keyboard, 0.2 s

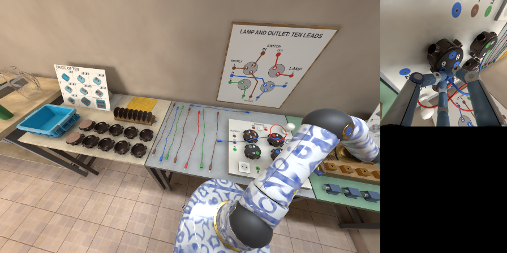R 540 628 316, -43 80 42, -60 -60 53, 2, tips 0 -2 141, 11 5 146, -12 4 146. Base. Head 12 52. Camera 717, 0 78 62, 100 0 0

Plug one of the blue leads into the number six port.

> r2 x1 thumb 0 -7 3 index 15 8 10 middle -15 8 9
